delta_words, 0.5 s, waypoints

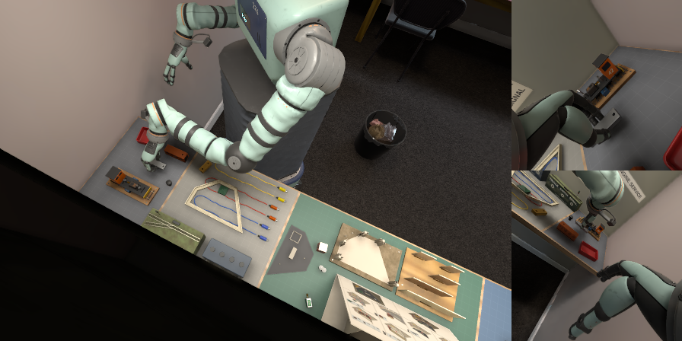R -231 809 727, 0 100 0, -65 0 -76, 81, tips 13 -10 103, 18 89 104, 3 90 105. L -298 886 403, 0 100 0, 43 0 90, 15, tips 13 -24 104, 17 -51 105, 3 -51 105. Base. Camera 932, 5 92 40, 100 -6 0

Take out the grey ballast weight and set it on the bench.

R right 0 tipaway 0 L down 32 tipaway 0 close 15t501484495i500510496m501506497 B500500500
